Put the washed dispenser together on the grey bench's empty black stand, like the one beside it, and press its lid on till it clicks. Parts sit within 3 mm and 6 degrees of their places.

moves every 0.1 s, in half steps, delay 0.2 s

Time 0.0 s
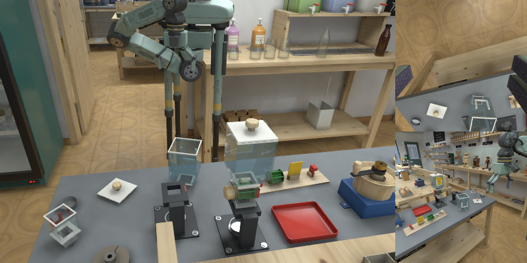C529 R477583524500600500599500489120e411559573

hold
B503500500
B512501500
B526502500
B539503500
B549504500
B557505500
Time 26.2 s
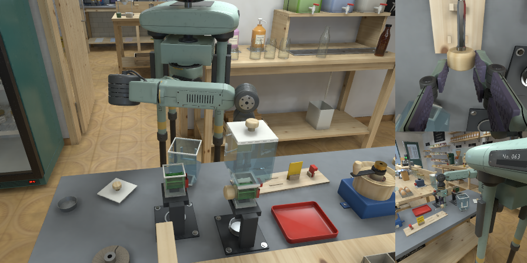C529 R531631428500600500525500403034e442574448

R426418473
R417428479500502502500
R407438484
R397456492500502502500
R389470497500504500500
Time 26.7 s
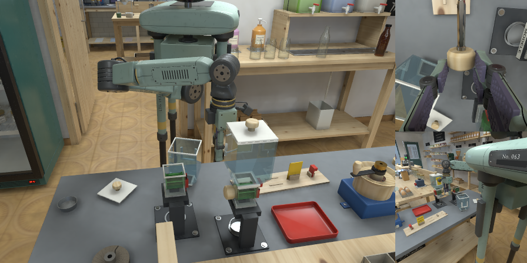C529 R512610421501600500523500403034e431568459

R386490500
R389504498501502502500e444510566
R391516491e451500570
R391524482500502502500e457510561
R396532469500502500500e466520543
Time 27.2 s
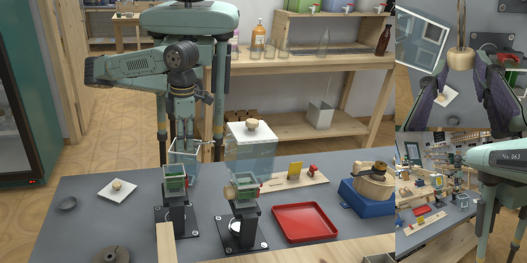C529 R487606420501600500522500402034e417571472

R404536455500502500500e481502532
R411534438500502502500e495496513
R419530428
R438526420498502501500
R459522419
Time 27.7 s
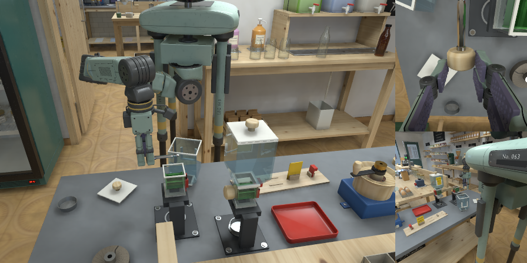C529 R461613411501600500520500402034e410573483

R486516426
R506514437
R512510462
hold
hold
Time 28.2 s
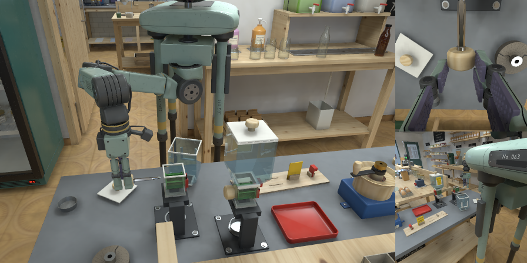C529 R451619392500600500519500402034e415576473

hold
hold
R514498502
R526498504
R533498506
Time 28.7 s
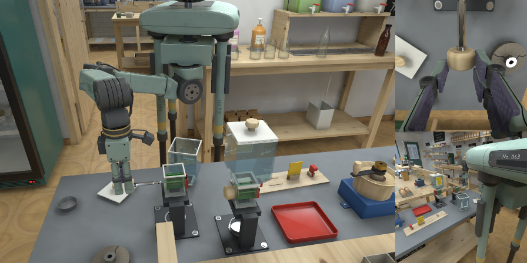C529 R452619391500600499519499402034e416576471

R533500506
R533500506
R530500505
R520500503
hold
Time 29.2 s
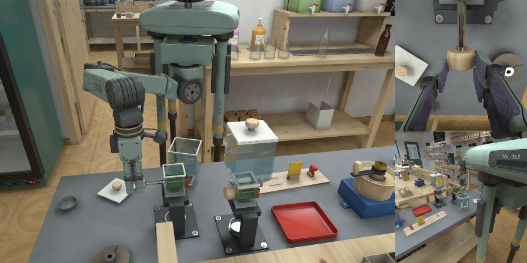C529 R460619392500600499519499402034e417576470

hold
hold
R516500504
R531500506
R540498506
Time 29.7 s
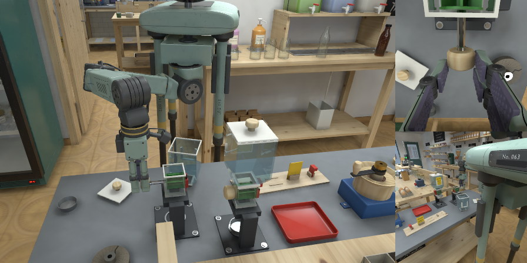C529 R462619392500600499519499402034e418576469

R537498507
R530500505
R522500504
R512500503
hold
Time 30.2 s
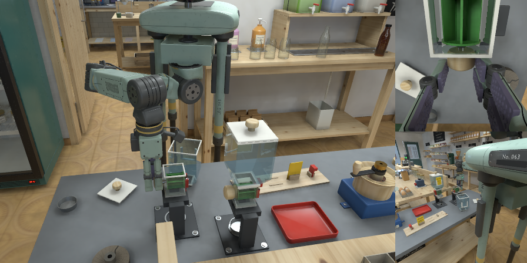C529 R471619394500600499519499402034e420575467

R504500501
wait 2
R500500500
R498500500
hold
R498500500500500498514
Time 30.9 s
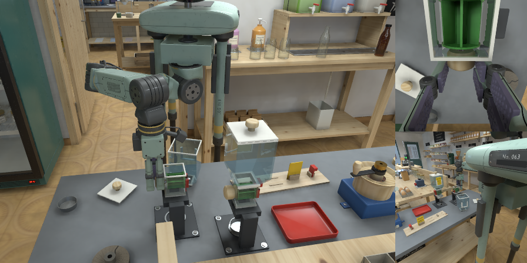C529 R472619394499600499519499402034e420574467

hold
hold
hold
hold
hold
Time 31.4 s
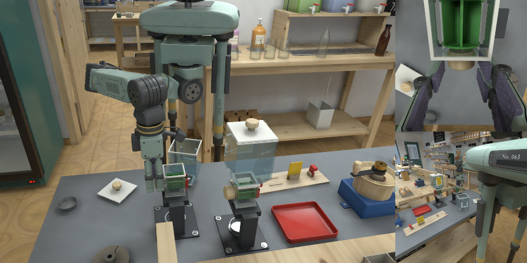C529 R471619394500600500519499402049e420575467

R492470498
R488438499500498500500
R507420512500490500500
R536424528501480502497
R566440542501472502500
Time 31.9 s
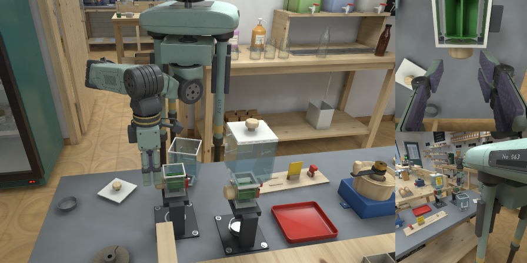C529 R471609395501600500522499402049e421570468

R582460552500466500500
R595478557500464500500
R597488558500466500500
R599496556502466500500
R599500556502466499500
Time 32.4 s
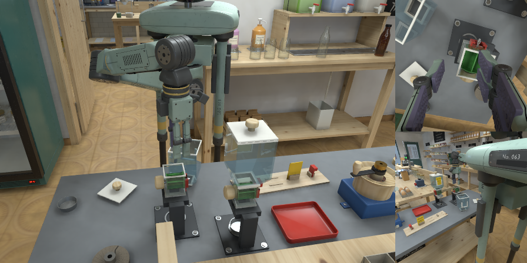C529 R492599408499600499548500412046e427565465

R600506554500466498500
R600508554500466498500
R602510555500466498500
R598512552502466499500
R598516552502466500500
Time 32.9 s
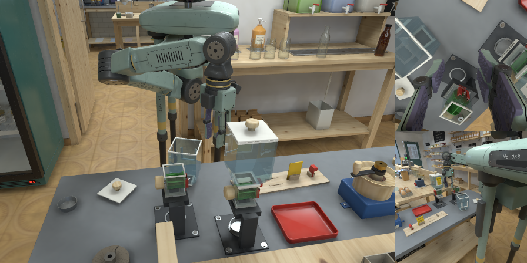C529 R515600420500600499571500429046e435563458

R599520550500466500500
R601522550500466498500
R601524549500466498500e577498466
R598526544500468498500
R600528544500466498500
